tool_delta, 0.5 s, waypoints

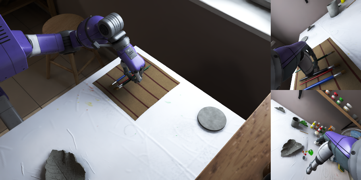R -357 526 296, 0 100 0, 63 0 -77, 96, tips 15 -12 123, 21 106 124, 4 106 125, -13 107 122. L -8 769 657, 5 100 -4, -74 6 67, 0, tips 18 -37 106, 19 -53 108, 6 -45 65, -10 -42 58. Base. Camera 1552, 0 78 62, 100 0 0

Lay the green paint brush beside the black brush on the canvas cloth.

R500500500 L491519509499500500500t501498499i500503498m500500500r500501500 B500500500
